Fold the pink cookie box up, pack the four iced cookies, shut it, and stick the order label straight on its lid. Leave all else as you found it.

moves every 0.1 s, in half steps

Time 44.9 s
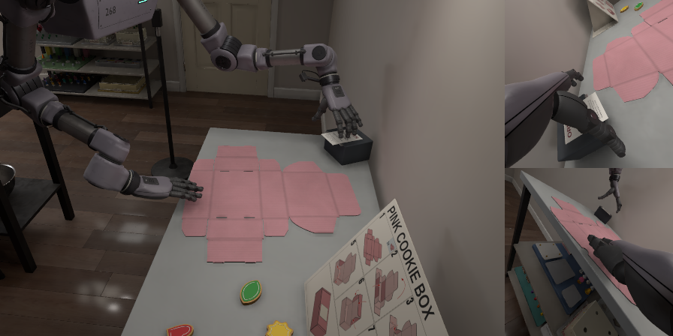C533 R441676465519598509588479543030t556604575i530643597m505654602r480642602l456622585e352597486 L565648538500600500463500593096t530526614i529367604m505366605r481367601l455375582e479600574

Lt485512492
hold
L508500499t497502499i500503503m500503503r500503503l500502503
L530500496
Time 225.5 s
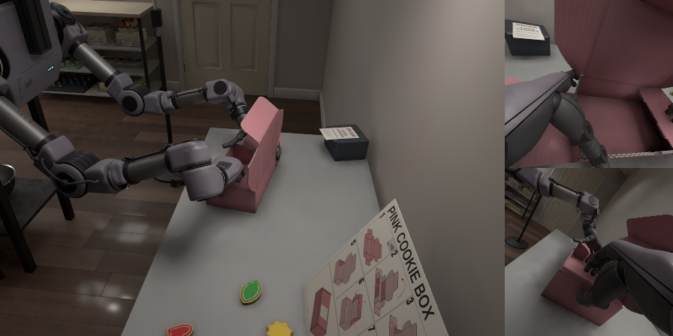C533 R483655466512590542525457587041t516519624i523574625m505576625r489540566l473537560e397633443 L500661513482565426402483509096t515538606i529369605m505367605r481367602l455375581e403635555

R498512509468502510500i500497500r500500497
R498514506465500510500i500498500l500500498
R497518503465500510500t500504500i500498500m500497500r500500498l500501498 Li500502502
R496520499467500511500i500497500m500497500
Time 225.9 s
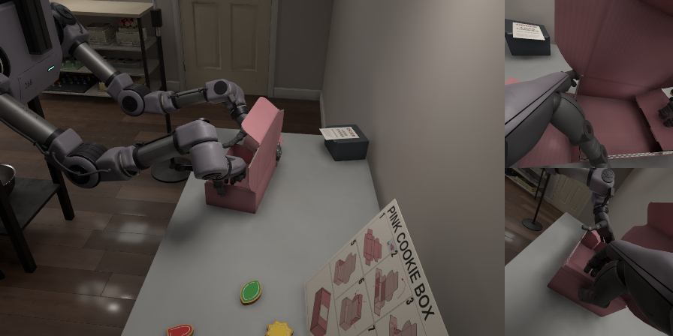C533 R483658466505599515528484595031t516525624i523571625m505572624r489540563l473538557e401632451 L500661513482565426402483509096t515538606i529368605m505367605r481367602l455375581e403635555

R494520495467500511500t500503500m500497500
R494516492475500508500t500503500i500496500m500497500
R493510489497500500500t500503499m500497500
R493506489515500495500t500503499i500496499
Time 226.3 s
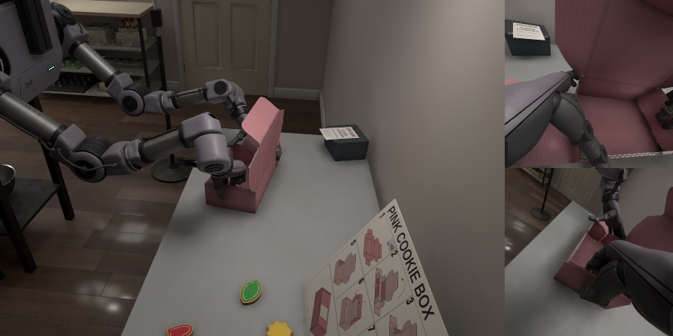C533 R483661464502600506528494596025t516529623i522569625m505569624r489540563l473538557e402631456 L500661513482565426402483509096t515538606i529368605m505367605r481367602l455375581e403635555

Rt500503500m500497500 Li500502501
Lt493496502
Rt500502500i500496500
R497502497t500503499i500495499m500496499r500501499
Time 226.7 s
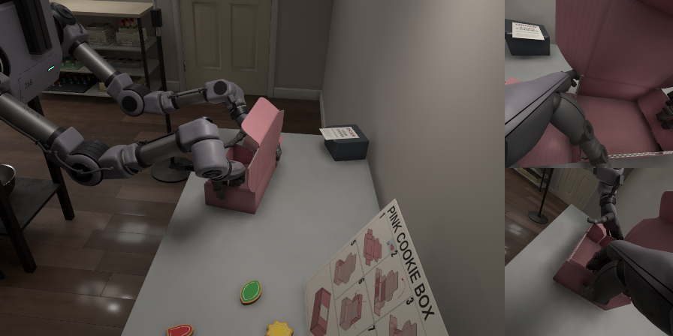C533 R483661464503600509528490596021t516532623i522568625m505568625r489540563l473538557e401632453 L500661512482565426402483509096t516538606i529368605m505367605r481367602l455375581e403635555

Rt500505499i499494499m500495499l500500499 L496502499500500500500
Rt500505499i499493499m500494499
R498500499t500505499i499493499r500500499 L498504499
Rt501507498i499492498m500494498l500500499
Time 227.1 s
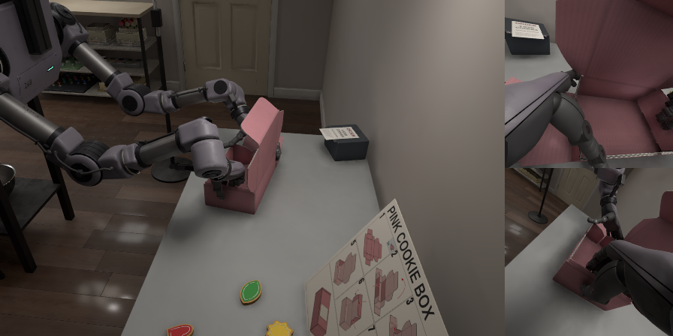C533 R482661464503600509528490596018t515533623i522566625m505566625r489541562l473538556e401632454 L500661512481565426402482509096t513537607i529368605m505367605r481367602l455375581e404635555

R498502499t501509497i499492498m500493498r500500499 Lt497497501
Rt501511497i499491498m500493498r500500499
Rt501512497m500493498 L499512502498500493500t497498501
R500500497502500501500t501513496i499490497m500492497r500500499l500501499 L499520502498502490500t498498501
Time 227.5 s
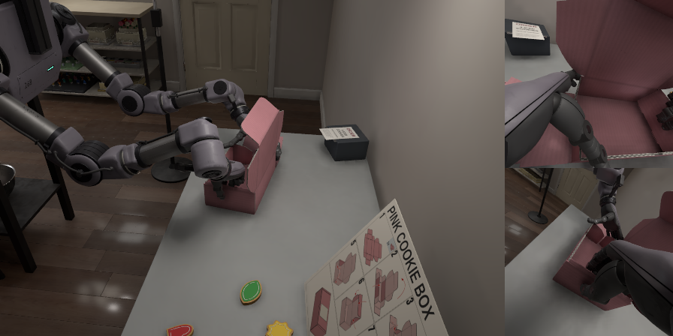C533 R482661464503600510528490596016t515534623i522565625m505565625r489541560l473538555e401632453 L500661512482565426402483509096t515538606i529369605m505367605r481367602l455375581e403635555

R500502494513500498500t502514495i499489497m500491497 Li500501500
R497502492521500494500t502515495m500490497r500501499 L497516500500500494500
R497502492515500495500t502517494i499489497l500500499 Lt492497502
Ri499487496m500489496r500501499 Li500499500
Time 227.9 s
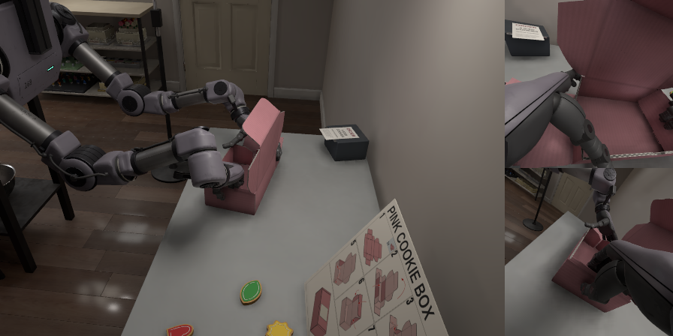C533 R482661464506598520527480594014t516535623i522565625m505565626r488542559l473539554e400632449 L500661512482565426402484510096t518538606i529369605m505367605r481367602l455375581e403635555

Rt502518494i499486496m500488495r500500499 Lt491496501
Lt490496501
Rt502520492i499485495m500487494r500500499
Lt489496501
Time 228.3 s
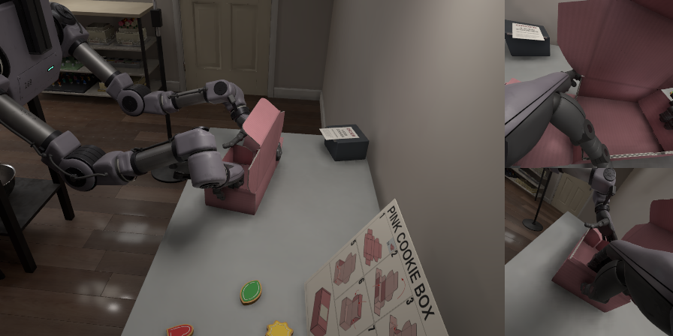C533 R483661464506598520527480594013t515536623i522564626m505564625r488542558l473539553e400632449 L500661512483565426402484509096t518538606i529368605m505367605r481367602l455375581e403635555

Rt503521491i499484495m500486494l500501499
Rt503522491r500500499 Lt488496501
Rt503523490i499483494m500485493
R497502500 Lt488496501i500500499
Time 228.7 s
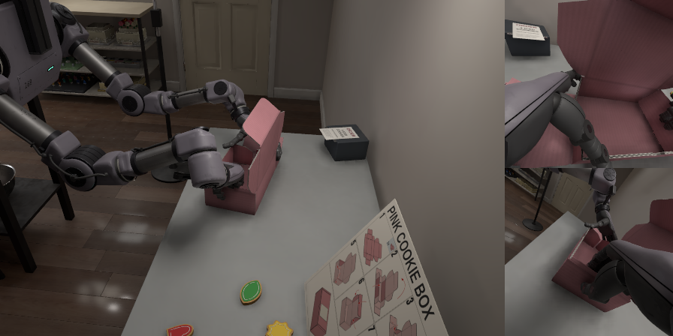C533 R483661464506598520527480594013t515536623i522564626m505564625r488542557l472540552e400632449 L500661512482565426402484509096t517538606i529368605m505367605r481367602l455375581e403635555

R496508499t503525489i499482494m500484493r500501499l500500499
R493516499 Lt488496501i500499499
R491520498 Lt488496501
R490526499
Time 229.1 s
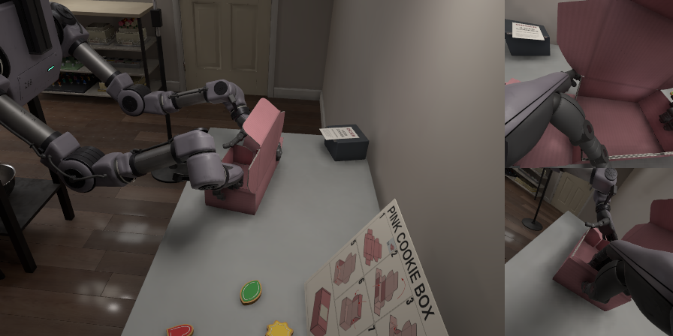C533 R482662463507598520527479594010t515539622i522563626m505563625r488543557l472540551e399633449 L500661512482565426402484509096t516538606i529368604m505367605r481367602l455375581e403635555

R489530501i499482493r500500499 Lt488495501
R486536501 Lt487495501
R483542501
R483546501498500506500
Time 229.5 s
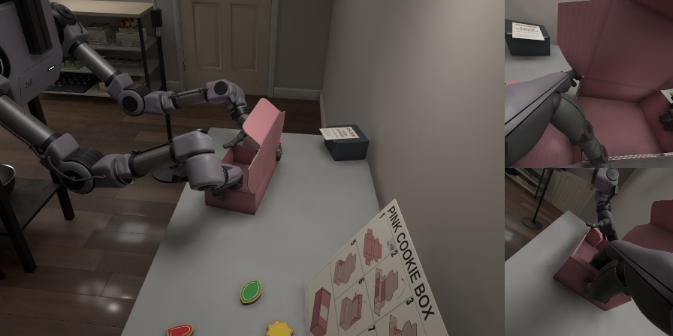C533 R482662463508598519526479594008t515539621i522563625m505563625r488544556l472540551e398634449 L501661512482565426402483509096t516538606i529368604m505367605r481367602l455375581e403635555

R482548503493500508500
R480548504488502511500
R479550506487502512500
R479552506487502512500 Li500499500
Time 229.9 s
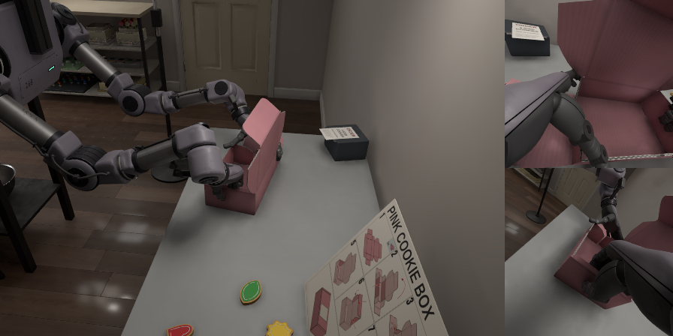C533 R482662463507599510527489596006t515539621i522560624m505560624r488543555l472540551e399634452 L501661512482565426402483509096t515538606i529368604m505367605r481367602l455375581e403635555

R479554506487502512500 Lt488495502
R478554507490502512500
R476552506495500512500
R478552505499500510500
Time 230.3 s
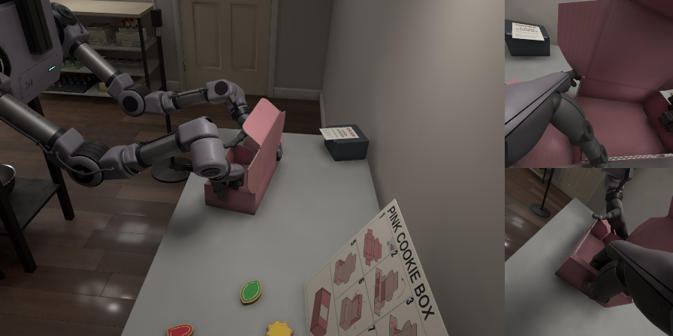C533 R483663463505600503527496596003t515539622i521557624m505557623r488543554l472540551e400634455 L501661512482565426402483509096t515538606i529367605m505367605r481367602l455375581e403635555

hold
hold
R475554505497502510500 Li500500499
R474558506492502512500
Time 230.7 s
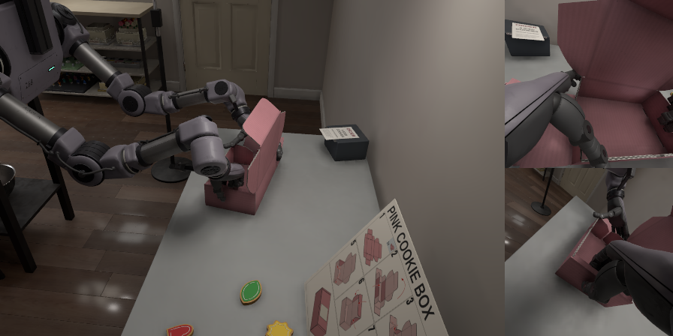C533 R482663463505600500528499596003t515539622i521557623m505557623r488543553l472540551e400634456 L501661512482565426402483509096t515538606i529368605m505367605r481367602l455375581e403635555

R474558506494500513500
hold
Lt488494502
R473554503502502510500
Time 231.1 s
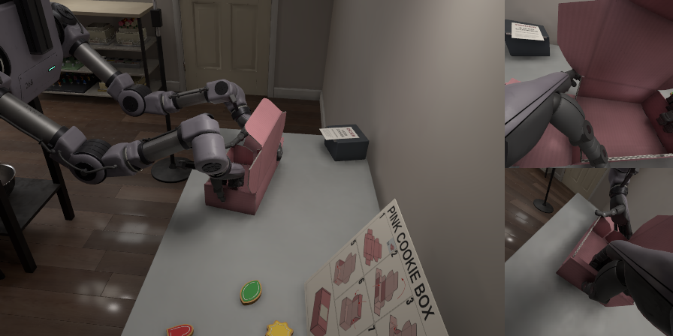C533 R482663463504600497527502596003t515538622i521557623m505557623r488543553l472540551e400633458 L501661512482565426402483509096t515538606i529368604m505367605r481367602l455375581e403635555

hold
hold
R473558503501500511500
R473560503
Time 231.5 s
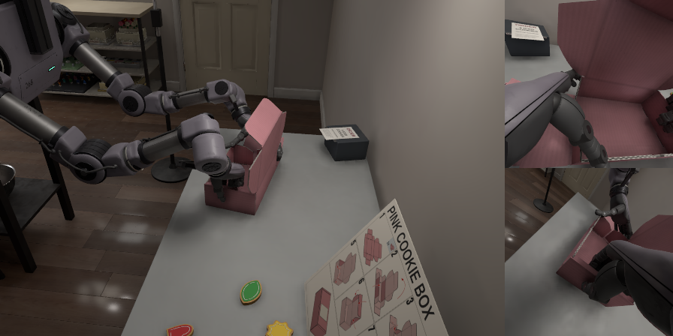C533 R482663463504600497527502596003t515538622i521557623m505557622r488543553l472540551e400633458 L501661512482565426402483509096t515538606i529368604m505367605r481367602l455375581e403635555

R470562504499502510500
hold
Li500499500
R472560502502500513500
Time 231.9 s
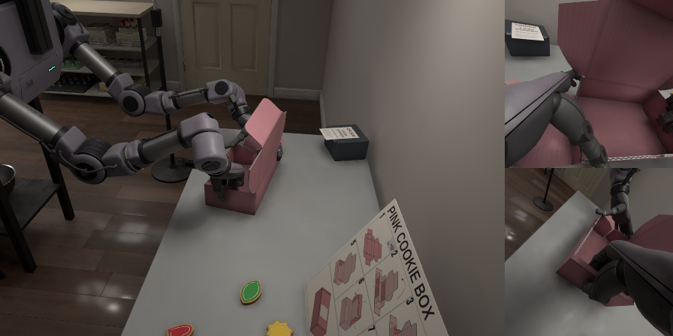C533 R482664463504600495528503596003t515538622i521556623m505557622r488543552l472540551e400634459 L501661512482565426402483509096t515538606i529367604m505367605r481367602l455375581e403635555

Lt489494503
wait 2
R470562504
R470564504500502513500
hold
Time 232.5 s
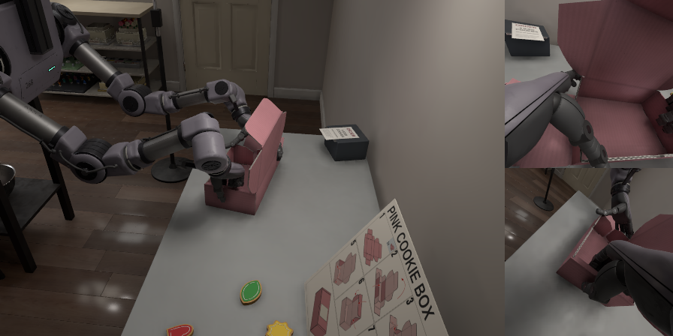C533 R482664463504600494528504596003t515538622i521556623m505556622r488542552l472540551e400634459 L501661512482565426402483509096t515538606i529367604m505367605r481367602l455375581e403635555

Rt504524489m500492497
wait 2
Rt503520492i499493498m500495498 Lt490494503i500501499
Rt503517494i500495499m500497499l500501499
Rt503514495i500496499m500498499
Rt502513496m500499500
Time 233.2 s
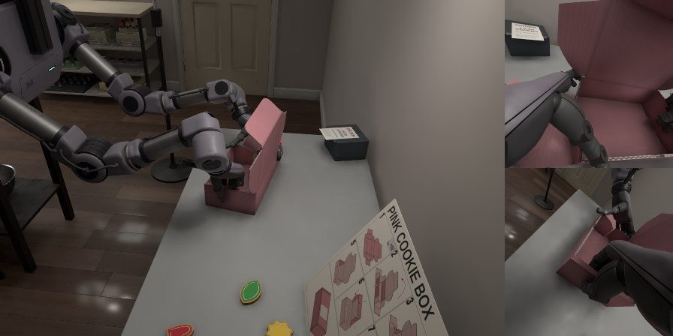C533 R482664464504600494528505596005t515536622i521556623m505556622r488542551l472541551e400634459 L501661512482565426402483509096t515538606i529369604m505367605r481367602l455375581e403635555

Rt502512496i500497499 Li500499500
Rt502511496 Lt490493503i500498500
Ri500498499m500499500
Rt502511496m500499500
Rt502510497m500501500
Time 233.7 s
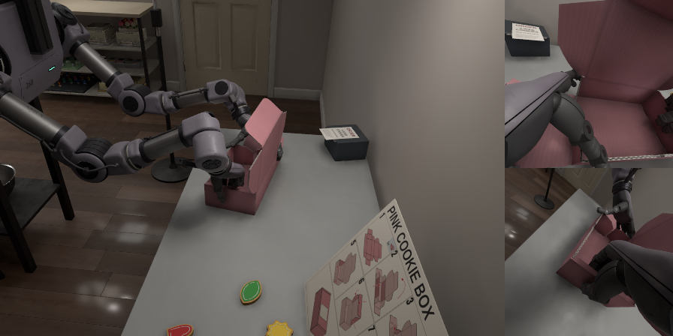C533 R483664464504600493528505596005t515535623i521556623m505556622r488542551l472541551e400634460 L501661512482565426402484509096t515538606i529367604m505367605r481367602l455375581e403635555

Ri500499500
R469560500
R469562500t501509497
R471560497t501511497i500501500m500501501 Li500501500
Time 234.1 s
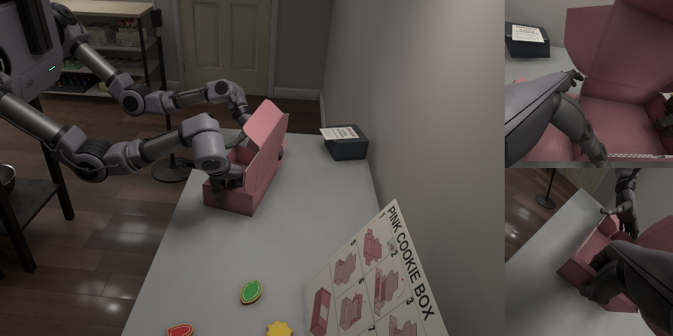C533 R482665464503600492527507596010t515531624i521555623m505557622r488542551l472541551e400634460 L502660512483565426402484509096t515535608i529367604m505367605r481367602l455375581e403635555

Lt490497501
R473556495507502511500t501511497
Lt491497501
R474556496 Lt491497501
Lt491498500
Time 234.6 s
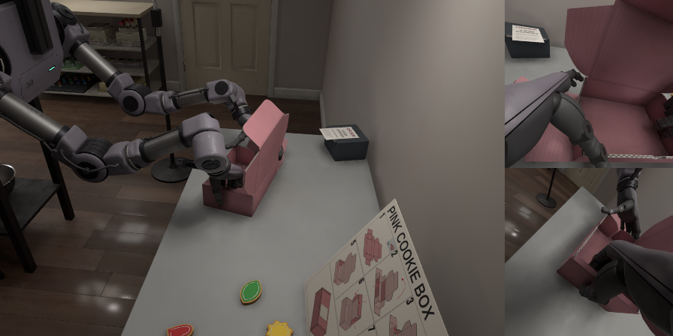C533 R482666464503600491527508596011t516531624i521556623m505558623r488542550l472541551e400635461 L502660512483565426402485509096t515536608i529368604m505367605r481367602l455375581e403635555

R489506501500500500500 L489506501500500500500
hold
Rt500510498i500499501m500499500 Lt493499500
Rt501509498i500498500 Lt496498501
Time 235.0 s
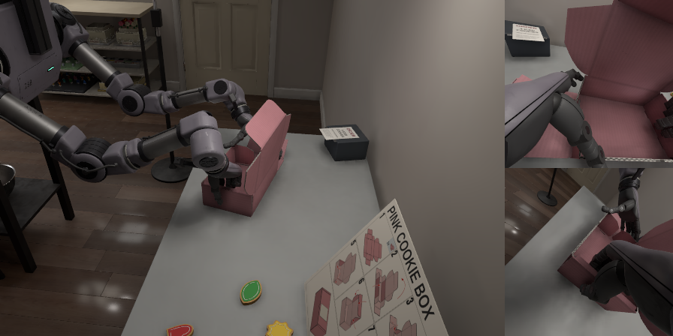C533 R481665464505599489527509596009t515533624i521557624m505558623r488543554l472541551e400635461 L501660512483565426402483508096t511537606i529367604m505367605r481367602l455375581e404635554

Ri500497500 Lt497498501i500501501
Rt501510497 Lt498498501
R493518502503500505500 L496510502
R486542504509502511500 L493518505498502496500t499498501i500501501
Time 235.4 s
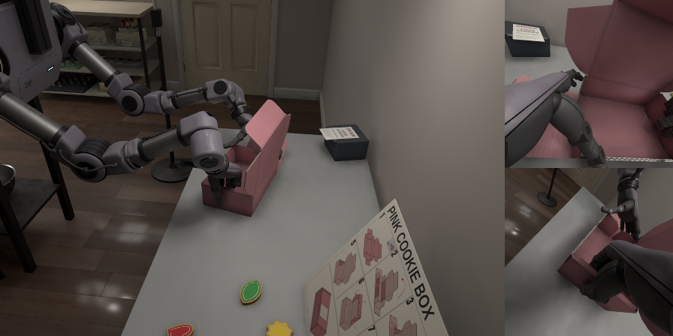C533 R481665464504599491527508596009t515533624i521556624m505557623r488543553l472541551e400634461 L501660512483565426402484509096t512538606i529367604m505367605r481367602l455375581e403635555

R479566503514504515500i500499499 L492526506t499498501
R476568500511504515500 L490526505498502496500t498498501i500501501
hold
hold
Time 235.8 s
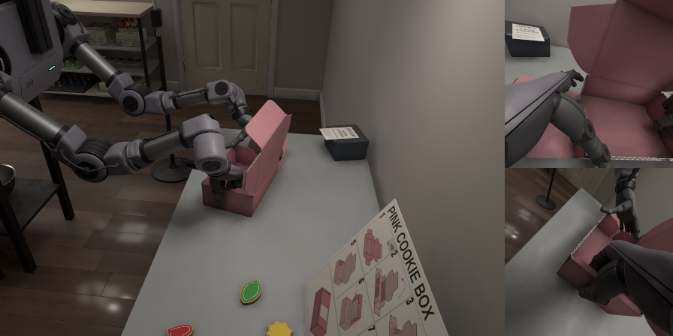C533 R481666465502600492527507596013t515528625i521555623m505557623r488542549l472541551e400635461 L501661512483564425402485509096t519538606i529368605m505367605r481367602l455375581e403635555

Lt491497501
Lt490497501
R489506501500500500500 L489506501500500500500
Lt489497501
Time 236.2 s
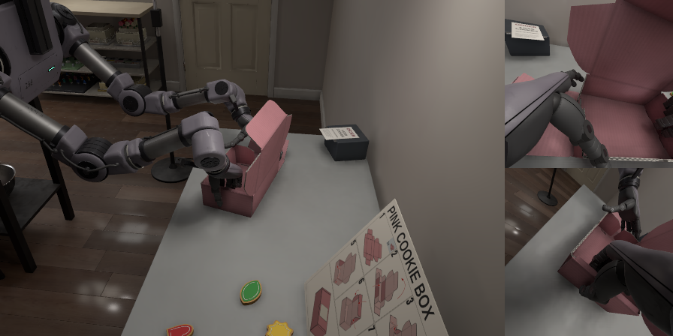C533 R481666464504599488527510596010t515531624i521555623m505557623r488543553l472541551e400635462 L500661512482564426402483509096t515538606i529368605m505367605r481367602l455375581e403635555

Rm500499500 Lt491497501
Ri500498500
hold
hold
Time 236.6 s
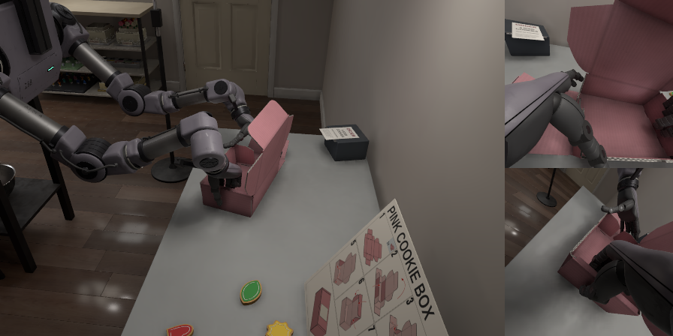C533 R481666464504599490527509596010t515531624i521555624m505556623r488543553l472541551e400635462 L500661512482564426402483509096t513538606i529368605m505367605r481367602l455375581e403635555

R487532502509502508500 L493518502t495498501
R480558499514502515500 L492524503500502494500
R476566498514502515500i500499500 L490526505501502493500t495498501
Rt502516496
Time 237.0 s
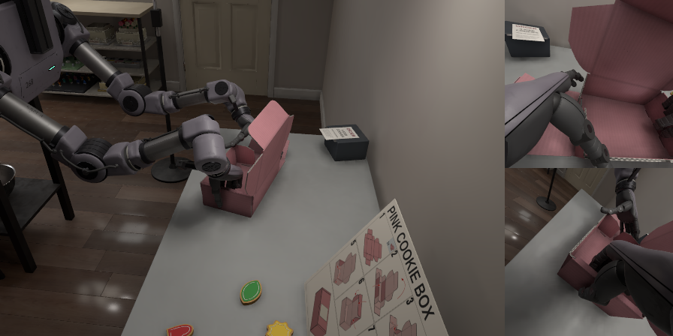C533 R481667465502600493527506596014t514526625i521554624m505556623r488542549l472541551e400635461 L501661513483565426402485510096t518538606i529368605m505367605r481367602l455375581e403635555

hold
Lt490497501
R473558495511504512500 Lt489497501
Lt488497501
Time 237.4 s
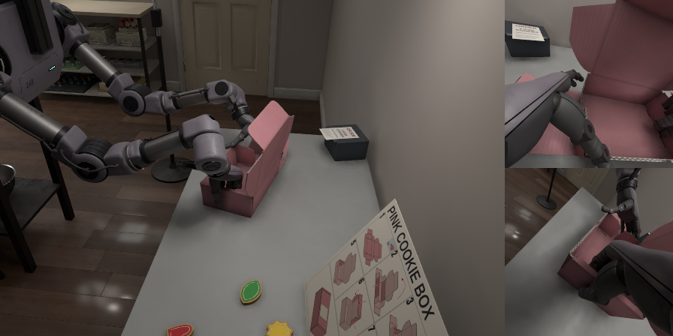C533 R481667465501600492527507596014t514526625i521554624m505556623r488542549l472541551e400635461 L501661512483565426402484509096t519538606i529368605m505367605r481367602l455375581e403635555

Lt487496501
R489506501500500500500 L489506501500500500500
Lt486496501
Ri500498499 L490510502
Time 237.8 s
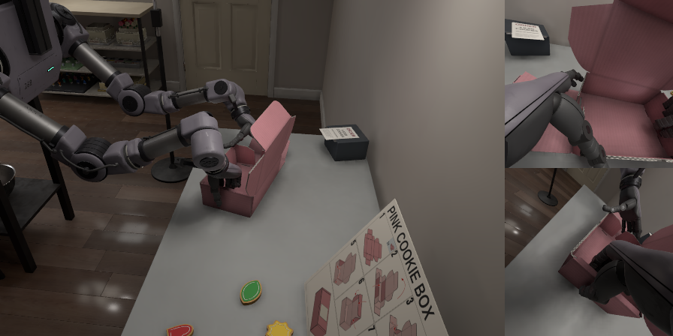C533 R480666465503599489527510596011t515530625i521556624m505556623r488543553l472541551e400635462 L500661512482565426402483509096t512537607i529368605m505367605r481367602l455375581e404635555

Rt501513497
Lt493498501
R492518501506502505500 Lt494498501
R486538498511502509500 L492520503498502496500t495498501
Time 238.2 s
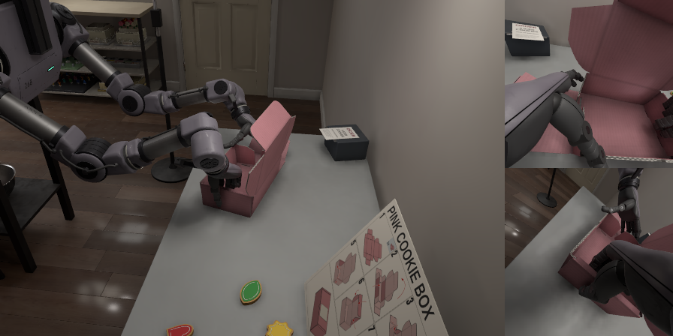C533 R480666465503600491527508596012t515529625i521555624m505556623r488543552l472541551e400635462 L500660512482565426402483509096t512537607i529368605m505367605r481367602l455375581e403635555

R479560497515502513500t501514496 L490528505498502493500
R475564495514504512500t501516496i500499500 L490528505t495498500
R475560492511504512500
hold
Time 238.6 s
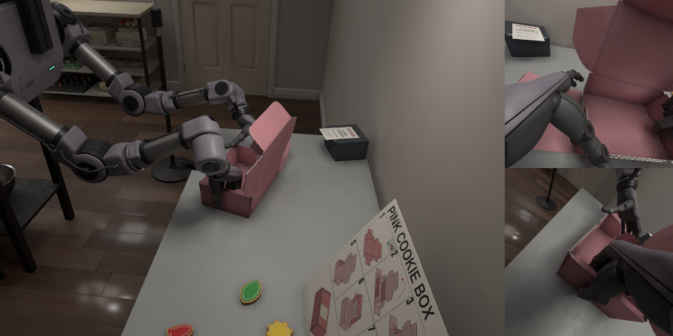C533 R480668465501600493527507596016t516524626i521554624m505556623r488542549l472541551e399635461 L501661513483565426402484509096t518538606i529368605m505367605r481367602l455375581e403635555

hold
Lt489497501
Lt488497501
R477550493t501521494i500499499
R477538490513506509500t501525493i500497499m500498499 Lt487497501
R478524489516510509500m500497499 L487522502
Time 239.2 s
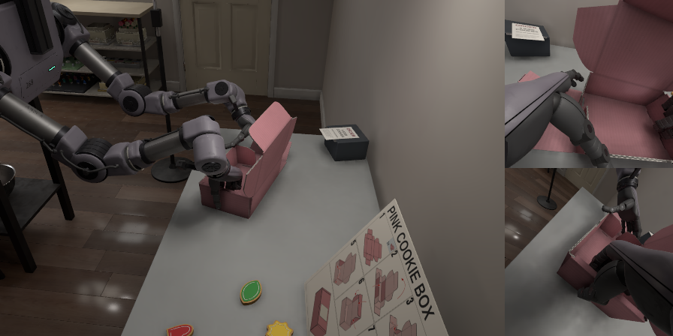C533 R480667465500600492528507596015t515525626i521554624m505556623r488542550l472541551e399635461 L501661512482565426402484509096t518538607i529368605m505367605r481367602l455375581e403635555

R480510486518514507500i500497499 L489522501t486497500
R482496484517516504500 L492522501
R486486483516516503500 L492522501t485497500
R493478486514516502500 L494522500t488497500
